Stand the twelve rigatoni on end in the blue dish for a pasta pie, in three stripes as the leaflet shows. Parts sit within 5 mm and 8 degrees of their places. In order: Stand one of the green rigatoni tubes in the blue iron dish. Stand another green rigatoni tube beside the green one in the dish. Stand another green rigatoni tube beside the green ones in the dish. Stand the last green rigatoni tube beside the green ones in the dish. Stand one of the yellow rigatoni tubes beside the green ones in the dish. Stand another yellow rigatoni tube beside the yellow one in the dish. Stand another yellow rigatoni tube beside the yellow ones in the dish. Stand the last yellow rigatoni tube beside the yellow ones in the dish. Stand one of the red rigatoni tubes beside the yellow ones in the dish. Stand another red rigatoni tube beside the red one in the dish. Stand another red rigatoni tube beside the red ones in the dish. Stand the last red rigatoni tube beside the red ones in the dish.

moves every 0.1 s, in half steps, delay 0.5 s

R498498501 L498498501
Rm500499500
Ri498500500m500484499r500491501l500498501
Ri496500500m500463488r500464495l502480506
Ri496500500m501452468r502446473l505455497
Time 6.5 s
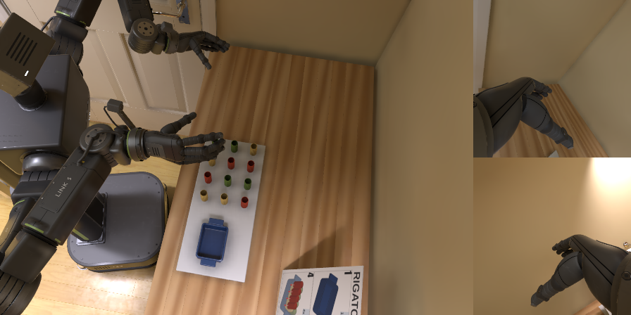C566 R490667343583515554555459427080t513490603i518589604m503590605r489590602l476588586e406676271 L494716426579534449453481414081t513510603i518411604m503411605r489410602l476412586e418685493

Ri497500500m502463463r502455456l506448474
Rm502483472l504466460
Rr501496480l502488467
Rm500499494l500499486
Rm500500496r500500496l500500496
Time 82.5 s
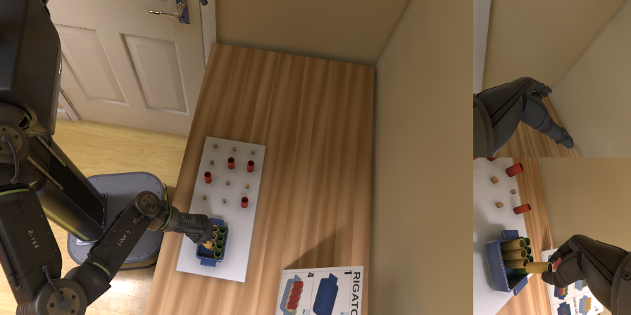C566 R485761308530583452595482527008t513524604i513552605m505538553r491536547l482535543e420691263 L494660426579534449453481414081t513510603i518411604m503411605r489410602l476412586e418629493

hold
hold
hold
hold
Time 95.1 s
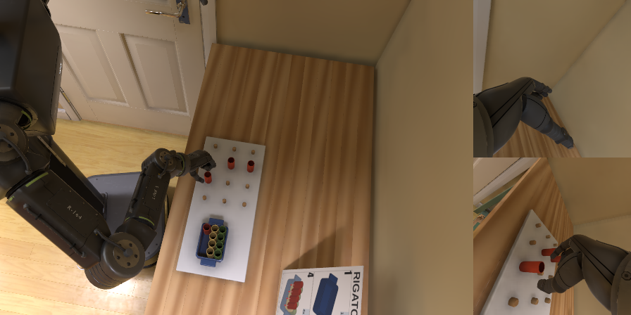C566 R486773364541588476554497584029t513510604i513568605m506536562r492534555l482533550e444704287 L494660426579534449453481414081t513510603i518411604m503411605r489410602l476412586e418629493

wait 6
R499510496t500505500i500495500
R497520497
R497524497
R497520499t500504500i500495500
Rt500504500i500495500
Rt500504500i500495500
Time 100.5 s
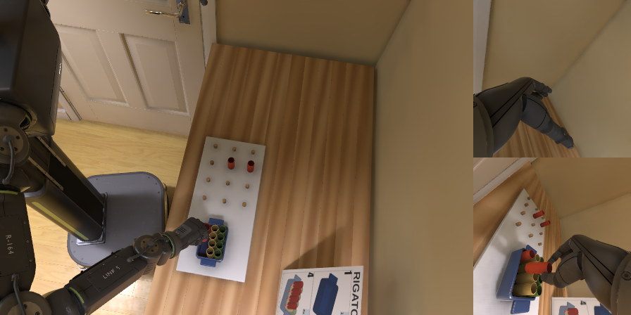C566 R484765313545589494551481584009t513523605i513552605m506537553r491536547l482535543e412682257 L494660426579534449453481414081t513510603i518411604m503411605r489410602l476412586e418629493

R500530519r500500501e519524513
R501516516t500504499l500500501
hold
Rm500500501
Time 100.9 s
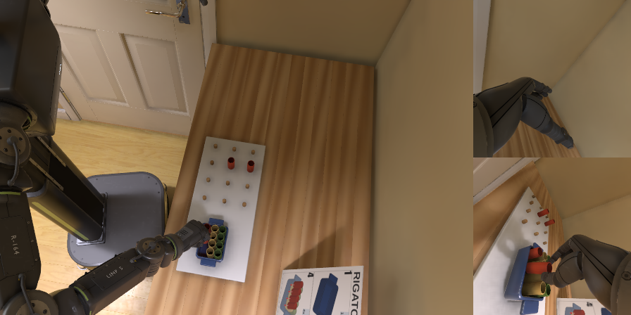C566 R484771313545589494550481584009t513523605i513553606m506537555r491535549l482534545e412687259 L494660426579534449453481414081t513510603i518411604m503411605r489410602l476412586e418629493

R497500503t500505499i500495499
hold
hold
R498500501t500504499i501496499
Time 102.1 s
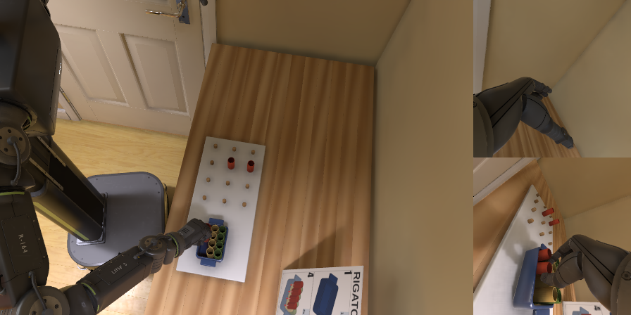C566 R485776316545589494550481584011t513521605i513554606m506537557r491535550l482534546e415690260 L494660426579534449453481414081t513510603i518411604m503411605r489410602l476412586e418629493

R526466588492502501500t500494499i500508499m499499504l500500501
R533476609490502501500r500499502l500500501
R535484623488502502500r500500502l500500501
R536490627485502500500m500500501l500500501
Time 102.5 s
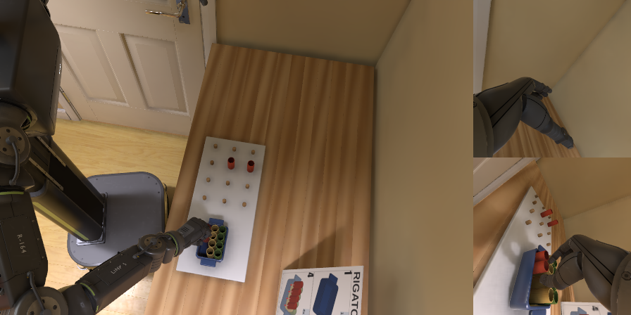C566 R485772317545589493550481584020t512516605i512561606m506537558r491535551l482534546e415688260 L494660426579534449453481414081t513510603i518411604m503411605r489410602l476412586e418629493

R537494631487502500500l500500501e605530580
R537500631487502500500r500500501
R538504633487502500500t500500501m500500501
R537510631487502500500l501499502
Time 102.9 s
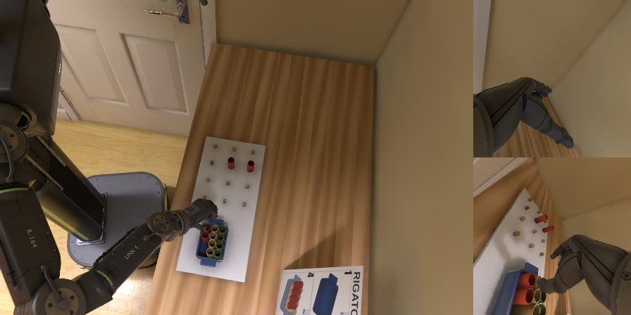C566 R490768331545589489552485584029t512510604i512569605m505536561r492533554l481534548e426689265 L494660426579534449453481414081t513510603i518411604m503411605r489410602l476412586e418629493

R537514629487502500500
R533518617489502499500l501500501
R528520600491502499500l501500500e552528603
R519518574e536520581
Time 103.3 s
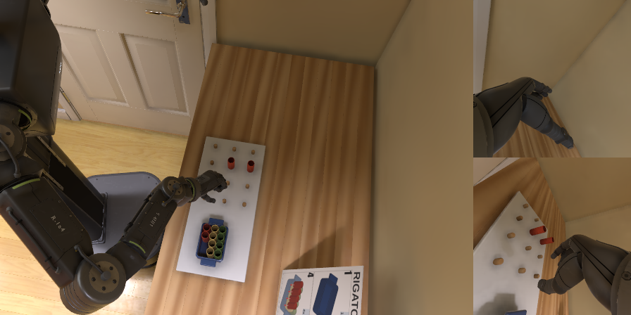C566 R496768351544588482553491585029t512510604i512569605m505536562r492533555l481534548e442694278 L494660426579534449453481414081t513510603i518411604m503411605r489410602l476412586e418629493

R512516551
R507510527
R502506512
R499502504500500500500
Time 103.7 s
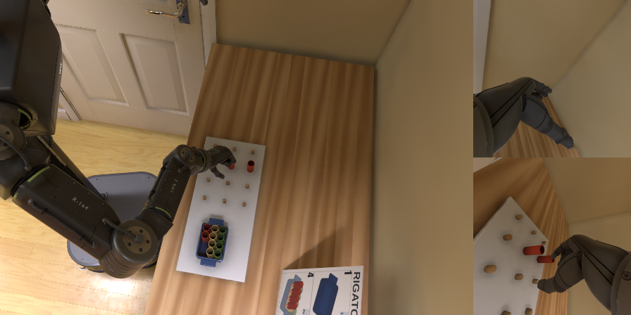C566 R502771370544587476554496584029t512510605i512569605m505536563r492533555l482533550e453700295 L494661426579534449453481414081t513510603i518411604m503411605r489410602l476412586e418629493

hold
hold
hold
hold
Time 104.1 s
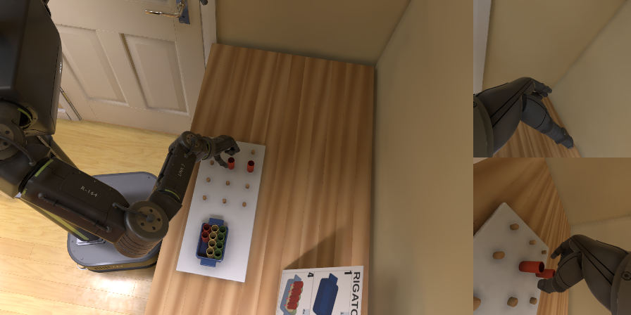C566 R504773376544586475554497584029t512510605i512569605m505536563r492533555l483533550e455701302 L494660426579534449453481414081t513510603i518411604m503411605r489410602l476412586e418629493

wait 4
R499500496
hold
hold
R497498497
hold
hold
hold
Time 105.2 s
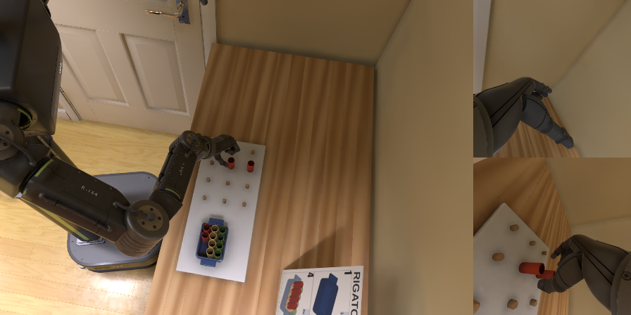C566 R504773376544586475554497584029t512510605i512569605m505536563r492533555l483533550e456701302 L494660426579534449453481414081t513510603i518411604m503411605r489410602l476412586e418629493

R497510499t500502500i500497500
R497522499t500505500i500495500
R497524499i500495500
R497520499t500505500i500495500
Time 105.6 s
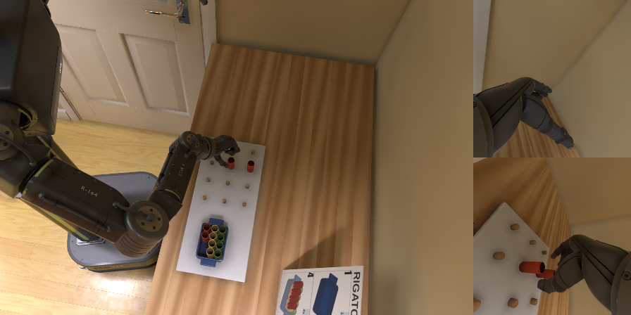C566 R504773376544586475554497584029t512510605i512569605m505536563r492533555l483533550e455701302 L494660426579534449453481414081t513510603i518411604m503411605r489410602l476412586e418629493

Rt500505500i500495500
Ri500495500
Rt500505500i500495500
Rt500505500i500495500
Rt500505500i500495500
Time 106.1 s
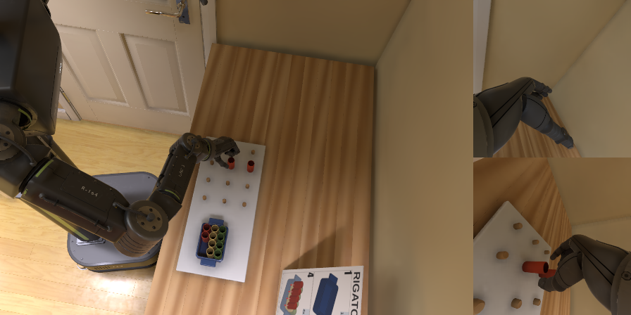C566 R504776376544586475554497584023t512514605i512564605m505536563r492533555l483533550e455703303 L494661426579534449453481414081t513510603i518411604m503411605r489410602l476412586e418629493

Rt500505500i500495500
R497492499t500505500i500495500
R497480499i500497500
R496460493t500505499i501495499m500500499
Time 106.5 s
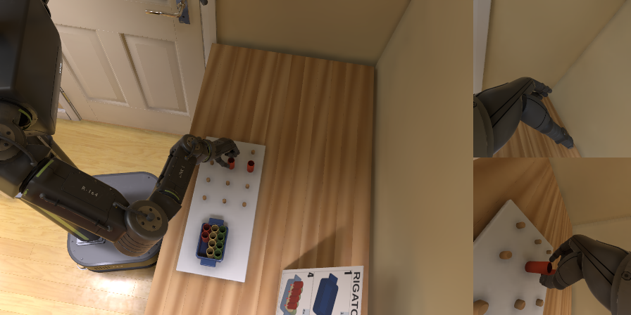C566 R504777376544586475554497584015t513519605i513559605m505536562r492533555l483533550e455704303 L494660426579534449453481414081t513510603i518411604m503411605r489410602l476412586e418629493

R493442479t501509497i502491497m500500498r500501498l500500498
R484432449504500499500t501512496i502488496m500500497r500500497
R473432414506500498500t501512496m500500497e470448405
R463442384508502498500t501513496i501488496m500500497r500500498l500500498e447448385
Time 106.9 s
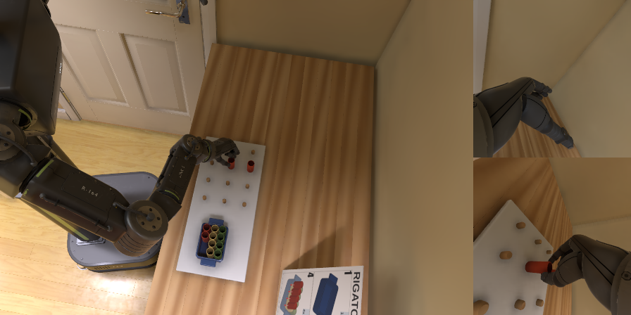C566 R503777376544586475554497584009t513524605i512555606m505536562r492533555l483533550e455703302 L494661426579534449453481414081t513510603i518411604m503411605r489410602l476412586e418629493

R458456367510502497500m500500497r500500498e428450378
R453470360510500499500r500500498l501500498
R453480358510500499500m500500497r500500498l501501498
R452486356510500499500
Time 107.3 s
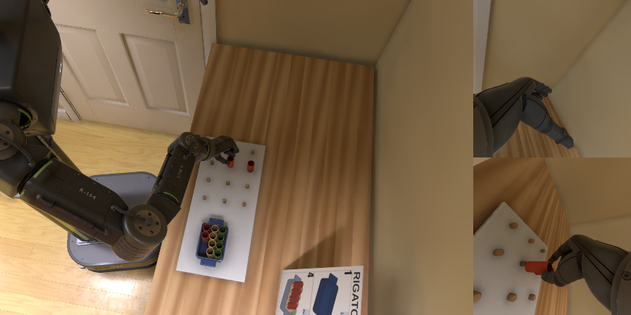C566 R502769372544586476554496584007t513525605i513554605m505536560r492534553l482533548e453698294 L494661426579534449453481414081t513510603i518411604m503411605r489410602l476412586e418629493

R452492356510500499500m500500497r500500498l500500498
R452494356510500499500
R453498358510500499500
R455500365510500497500m500501499r500501499l500501499
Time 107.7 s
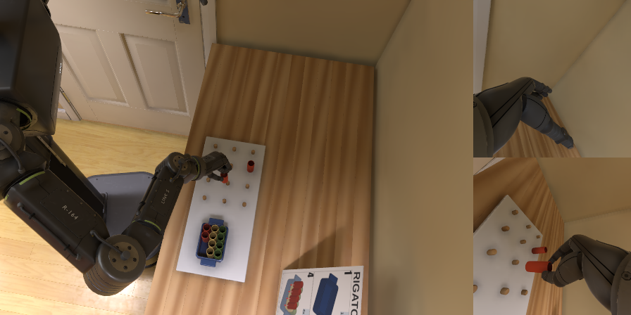C566 R496762349545587480554491584006t513526604i513553605m505536557r492533551l483533546e441691275 L494660426579534449453481414081t513510603i518411604m503411605r489410602l476412586e418629493

R459500379508500498500
R465500404
R473502429503500501500
R484502455r500501499l500501499
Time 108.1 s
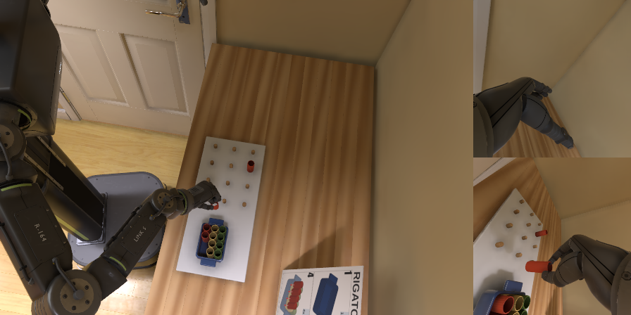C566 R490761330546587485554486583006t513526604i513554605m505536554r492533549l482534544e423684262 L494660426579534449453481414081t513510603i518411604m503411605r489410602l476412586e418629493

hold
R495500491
hold
Rr499501499
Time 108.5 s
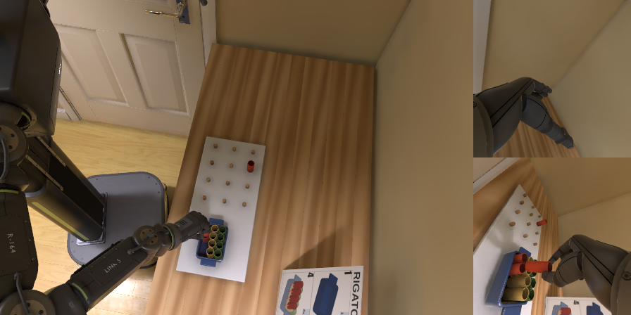C566 R484761312547587489554482582007t513526604i513554605m505537553r492534548l482535543e411678256 L494660426579534449453481414081t513510603i518411604m503411605r489410602l476412586e418629493

hold
hold
hold
hold
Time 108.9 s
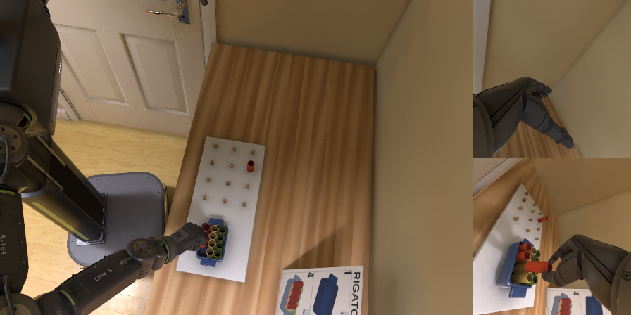C566 R483761308547588489554482582007t513526604i513554605m505537553r492535547l482535543e409677256 L494661426579534449453481414081t513510603i518411604m503411605r489410602l476412586e418629493

hold
hold
R499498504
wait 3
R496498501
hold
hold
R497504499t500511497i502489497
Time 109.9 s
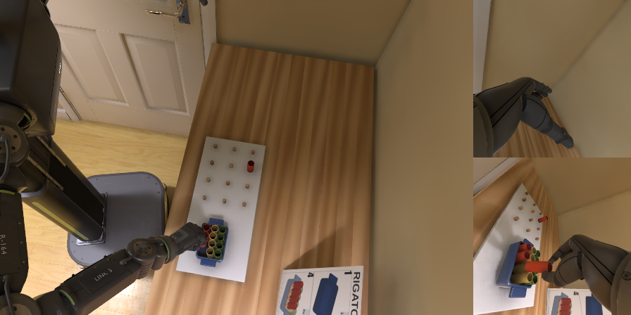C566 R483761308547588489554482582007t513526604i513554605m505537553r491536547l482536542e409677256 L494660426579534449453481414081t513510603i518411604m503411605r489410602l476412586e418629493

R499510496501500497500t500509498i502491498
R499518496t499508498i501492498
R497526499t500507498i501492498r500500501l500499501
R496540501t500506498i500493498m500500501
R498552501m500500502r500500502l500499502
R499556503t501506499
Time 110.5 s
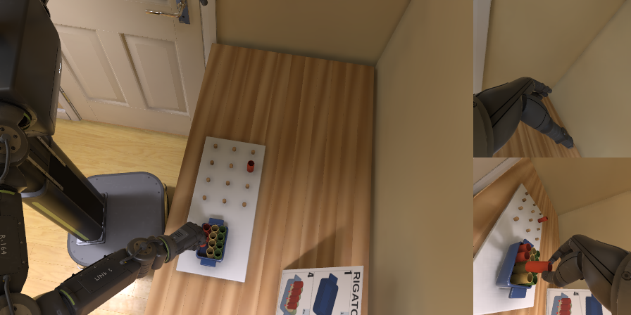C566 R483761308547588489554482582007t513526604i513554605m505537553r491536547l482536542e409677256 L494660426579534449453481414081t513510603i518411604m503411605r489410602l476412586e418629493

R499554503i501494498m500500502r500500502e523534514
R499542509t501506499l501500501
R500530513498500501500i501495499r500499501
R500516513m500500501
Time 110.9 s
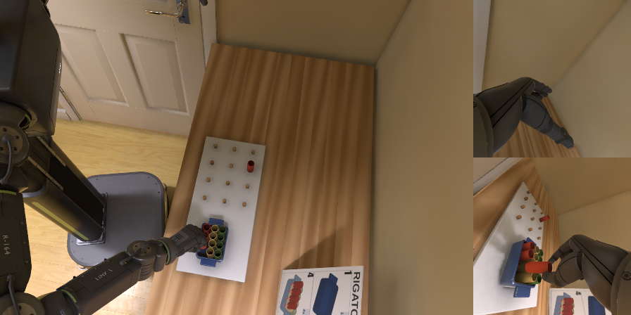C566 R483767308548587490554480582008t512525604i513554605m505537554r491536548l481535543e411681257 L494660426579534449453481414081t513510603i518411604m503411605r489410602l476412586e418629493

hold
Rt500505499m500500501l500499501
Rr500500501
hold
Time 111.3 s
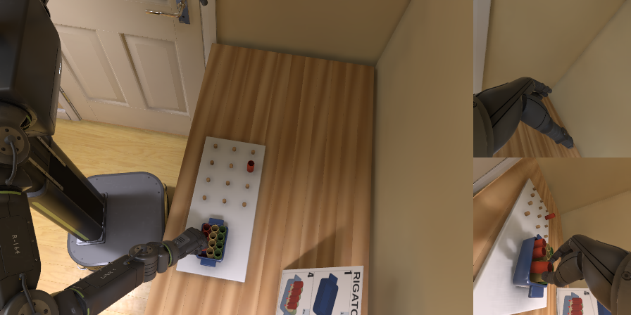C566 R483774309548587490554480582008t512525605i513554605m505537555r491535550l482534545e414686259 L494660426579534449453481414081t513510603i518411604m503411605r489410602l476412586e418629493

hold
R498500501t500503499i500497499
R498502501t500501500i500501500r500500499
Rt500499500
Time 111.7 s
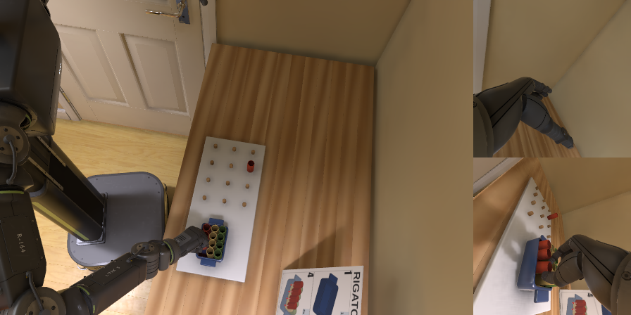C566 R483775310547587489554481582008t512525605i513554605m505537556r491535550l482534546e414686259 L494660426579534449453481414081t513510603i518411604m503411605r489410602l476412586e418629493

R498498501t500498500i500502500
R496490499t500497500i500502500
R496482501t500497500i500503500
R504470513t500492500i500508500m500500502r500500502l500500501
R517462532497502499500t500488500i500512500m500499503
R536460566496502499500i500509500m500500504
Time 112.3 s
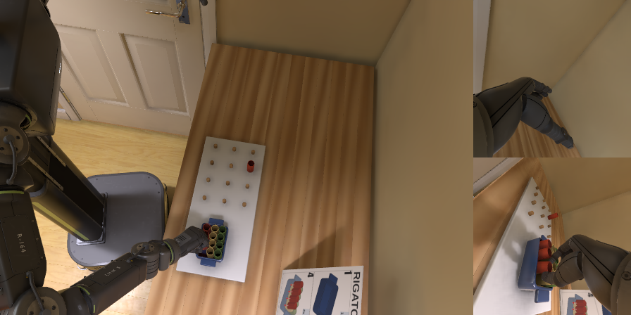C566 R483776310547588489554481582010t512524605i513556606m505537557r491535550l482533546e415687259 L494660426579534449453481414081t513510603i518411604m503411605r489410602l476412586e418629493

R551466595492504501500m500500504r500500502l500500501
R562474617490504503500l500500501
R568482627489504504500r500500502
R570490633489504504500r500500502l501500501e622526579
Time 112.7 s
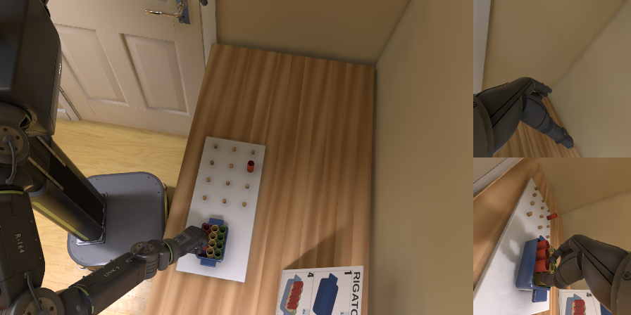C566 R484773310547587489554481582018t512518605i513561606m505537557r492535551l482533546e415685259 L494660426579534449453481414081t513510603i518411604m503411605r489410602l476412586e418629493

R570494635488504502500l501500501
R571498637488504502500l501500501
R571502637488504502500r500499501l500500501
R571508637488506502500l500500501
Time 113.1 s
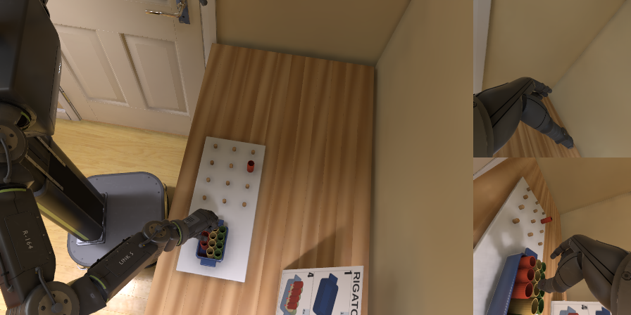C566 R492768324547587485556484581030t512510605i513568606m505537562r492534553l481533548e427688265 L494660426579534449453481414081t513510603i518411604m503411605r489410602l476412586e418629493

R570512635490506501500e590526637
R564518622492506501500e573522632
R555520606491504499500
R540520580
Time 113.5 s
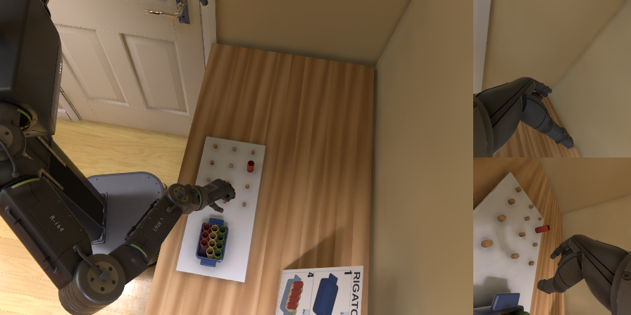C566 R505768347545587478558491581030t512510605i513568606m505537562r492534555l482533549e445692280 L494660426579534449453481414081t513510603i518411604m503411605r489410602l476412586e418629493

R528516554
R514510529
R506506513500500500500
R501502504
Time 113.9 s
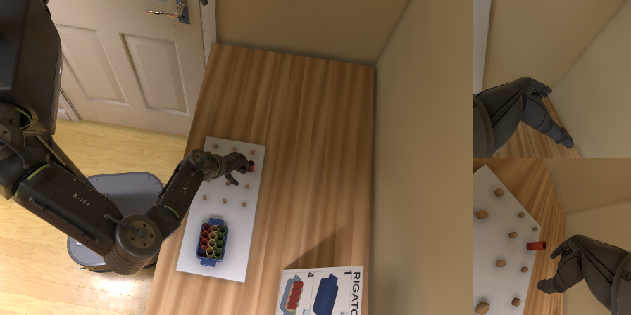C566 R514770364543586472560495580030t512510605i513568606m505537562r492534556l482533550e457696300 L494661426579534449453481414081t513510603i518411604m503411605r489410602l476412586e418629493

hold
hold
hold
hold
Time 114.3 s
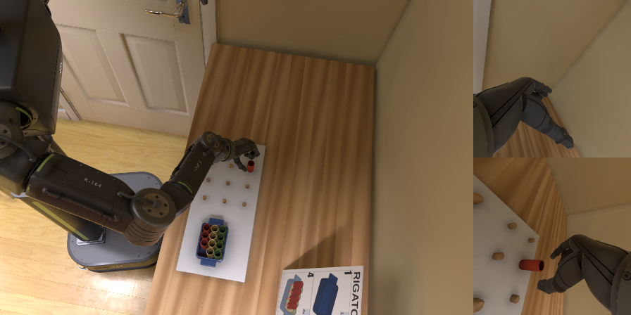C566 R519773373543585470561497579030t512510605i513568606m505537562r492534556l482533550e460698308 L494661426579534449453481414081t513510603i518411604m503411605r489410602l476412586e418629493

hold
hold
hold
hold
R499500496
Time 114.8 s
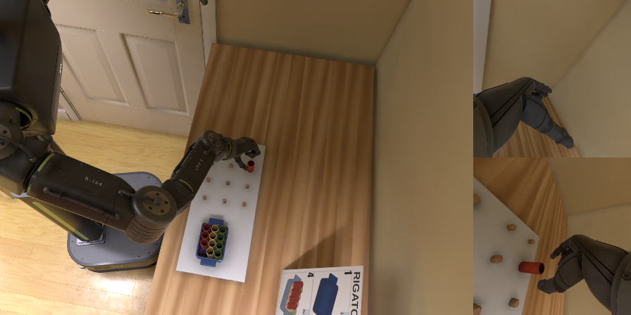C566 R519773373543585470561497579030t512510605i513568606m505537562r492534556l482533550e460698308 L494660426579534449453481414081t513510603i518411604m503411605r489410602l476412586e418629493

R498500494
hold
R497498497
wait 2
R498510501t501503500i500497500
R498522501t501505500i500495500
R498526501
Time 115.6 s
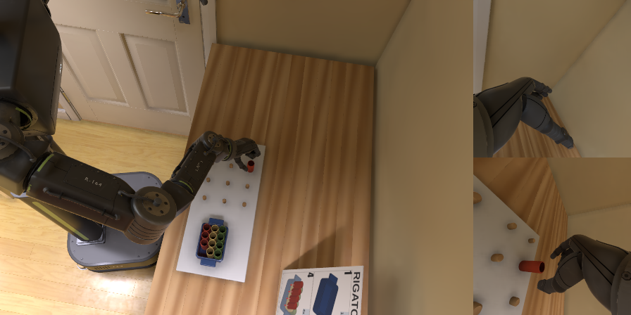C566 R519773373543585470561497579030t512510605i513568606m505537562r492534556l482533550e460698308 L494660426579534449453481414081t513510603i518411604m503411605r489410602l476412586e418629493

R497520499t500505500i500495500
Rt500504500i500494500
Rt500505500i500494500
Rt500505500i500494500
R497500499t500505500i500494500
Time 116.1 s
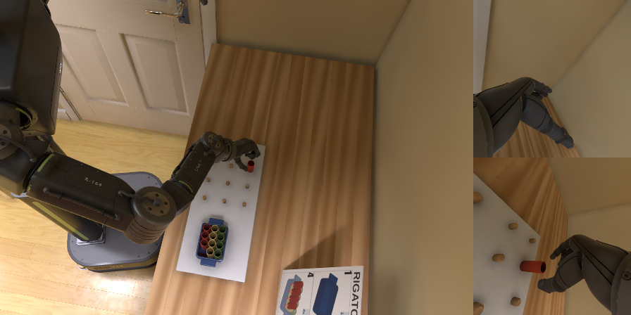C566 R519775373543585470561497579025t513513605i513565606m505537562r492534556l482533550e459699309 L494660426579534449453481414081t513510603i518411604m503411605r489410602l476412586e418629493

Rt500505500i500494500
R498498501t500506500i500494500
R498490501t500506500i501493500
R497480499t500503499i501495499
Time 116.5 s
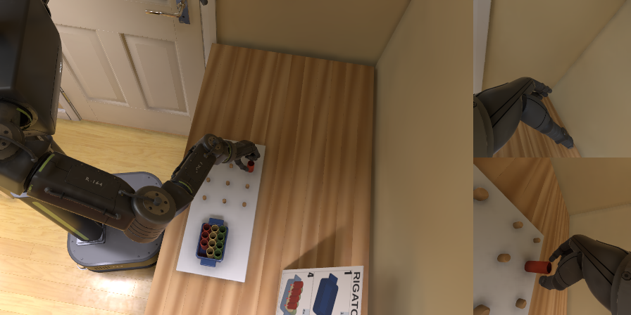C566 R519777373543585470561497579017t513518605i513559606m505537562r492534556l482533550e459700309 L494661426579534449453481414081t513510603i518411604m503411605r489410602l476412586e418629493

R494462494500502500500t500508498i501491497m500500499r500500498l500500499
R488444483500504500500t501512496i502487495m500500497l500500498
R473434456500508500500t501513496r500500497l501500498e497458444
R459434429501510497500t501515496i502487496m500500497l501501498e483456419
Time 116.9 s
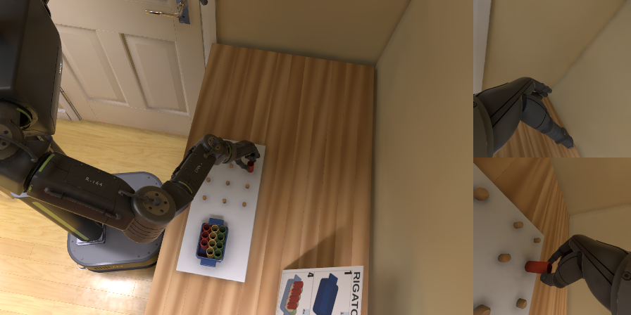C566 R519777373543585470561497579010t513522605i513554606m505537562r492534556l482533550e459700309 L494660426579534449453481414081t513510603i518411604m503411605r489410602l476412586e418629493

R444446404502512499500m500500497r500500498l501501498
R437458388502514499500r500500498
R433472381500516500500m500500497r500500498l500500498
R430480378500518500500
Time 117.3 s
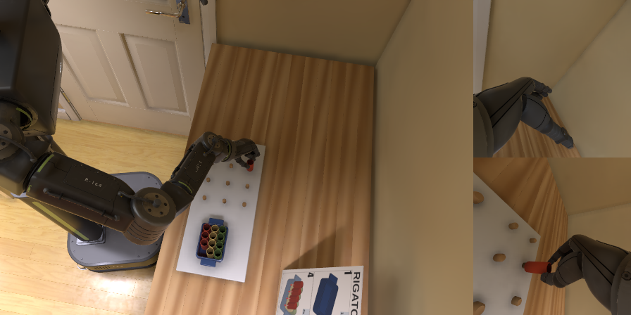C566 R518770371543585469562497578008t513523605i513551605m506537560r492533554l482533548e459696305 L494661426579534449453481414081t513510603i518411604m503411605r489410602l476412586e418629493

R430488378500518500500m500500498r500500498l500500498e428478405
R430492378500518500500i502486495m500500498r500500498e423476411
R430494378500518500500e419474417
R430496378500518500500e412474421
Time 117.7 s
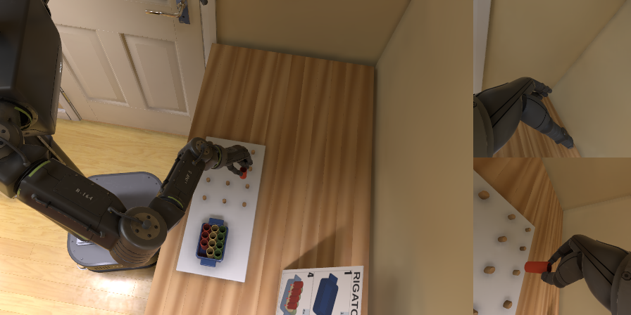C566 R510763358542585468566496575007t513524605i513551606m506537557r492534552l482534546e453691289 L494660426579534449453481414081t513510603i518411604m503411605r489410602l476412586e418629493

R428500378500516500500m500501498r500501499l500501499e407472427
R428500380500516500500e406470435
R435500388499516498500
R441500399499514498500
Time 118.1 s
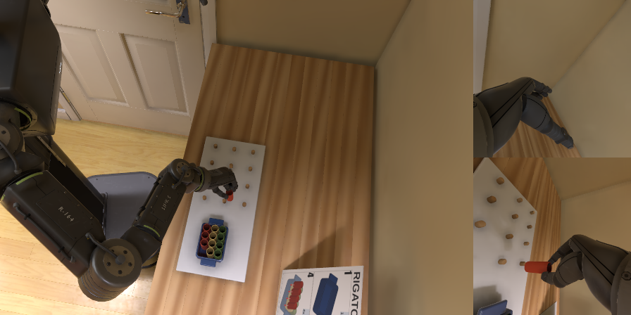C566 R500761339539585464573495568007t513524605i513551606m506537555r492533549l482534544e441688275 L494661426579534449453481414081t513510603i518411604m503411605r489410602l476412586e418629493

R454500420500512500500r500501499
R464500440500508500500
R478500463
hold
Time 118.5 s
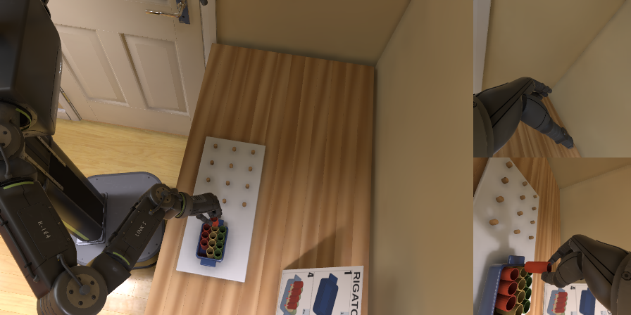C566 R490761320536585461579495562008t513524605i513551606m506538553r492534548l482535543e427683263 L494660426579534449453481414081t513510603i518411604m503411605r489410602l476412586e418629493

hold
hold
hold
hold
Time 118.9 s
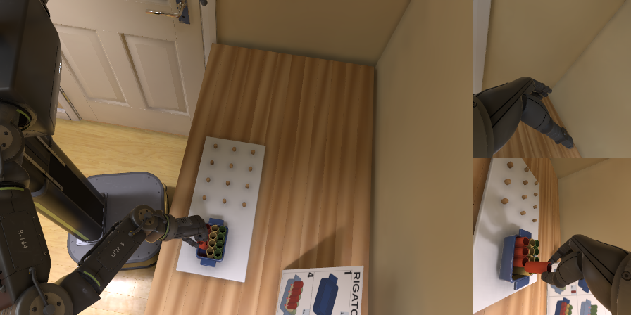C566 R482761307534585459582494557008t513524605i513551606m506538552r492535547l482535543e418680259 L494660426579534449453481414081t513510603i518411604m503411605r489410602l476412586e418629493

hold
hold
hold
hold
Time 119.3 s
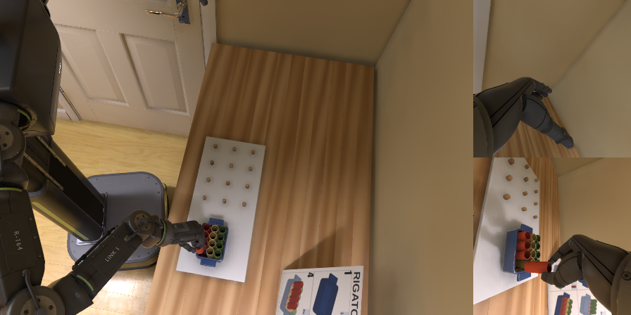C566 R482761306534585459582494556008t513524605i513551606m506538552r492535547l482535543e417680259 L494660426579534449453481414081t513510603i518411604m503411605r489410602l476412586e418629493

hold
R497498503
R497498505
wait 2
R498498501
Rt502513496r499501499
hold
Rt502512497i502488496
R499502498500490500500t502510498i502490497
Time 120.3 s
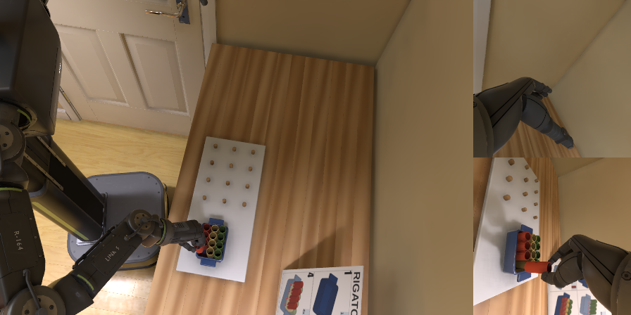C566 R482761306534585459582494556008t513524605i513551606m506538552r492535547l482535543e417680259 L494660426579534449453481414081t513510603i518411604m503411605r489410602l476412586e418629493

R498506494499480498500t501509498i502491497
R498514494t500508498i501492497m500499501r500500501
R499520496499486498500t500508498i501493498m500499502l500499501
R503524501500494500500t500507498r500500502
R504526505i501493498m500500502
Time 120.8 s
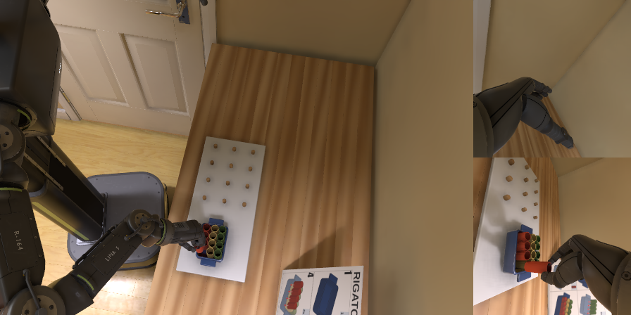C566 R482761306534585459582494557008t513523605i513551606m506538552r491536547l482535543e417680259 L494660426579534449453481414081t513510603i518411604m503411605r489410602l476412586e418629493

R504528505r500499502l501500501
R501532504t500506499m500500502l501500501
R499536503i501493498
R498540501l500500501
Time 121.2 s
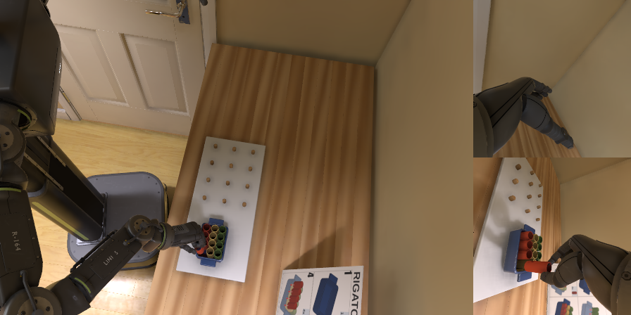C566 R482764305538584462577494563008t513523605i513552606m506537554r491536548l482535543e416680258 L494660426579534449453481414081t513510603i518411604m503411605r489410602l476412586e418629493

R497536499
R496530501i501494499
R498520501m500500501r500500501
hold
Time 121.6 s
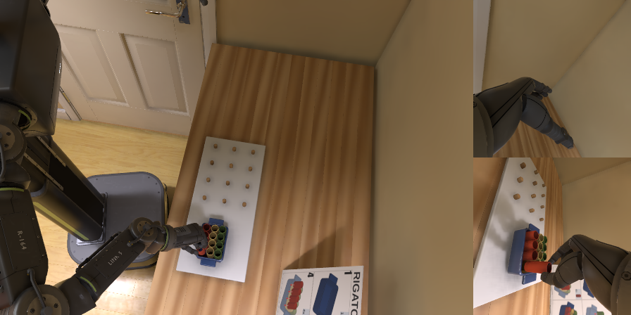C566 R483768306538585462577494564009t513523605i513551606m506537556r491535550l482534545e419683260 L494661426579534449453481414081t513510603i518411604m503411605r489410602l476412586e418629493

hold
hold
hold
R498500501t501505499i501494498
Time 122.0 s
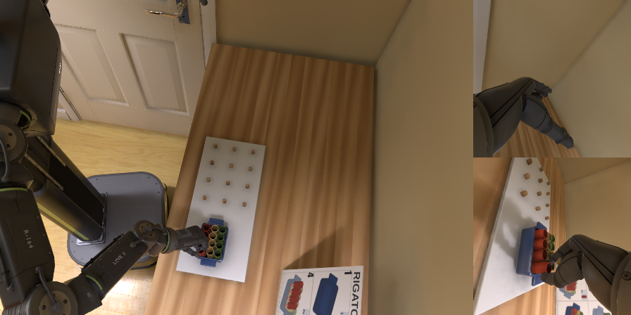C566 R483774306538585462577494564009t513523605i513552606m506537556r491535550l482534545e420685261 L494660426579534449453481414081t513510603i518411604m503411605r489410602l476412586e418629493

Rt500502499i500498499
R498502501t500499500i500501500
R496498501t500499500
R496492499t500498500i500502500
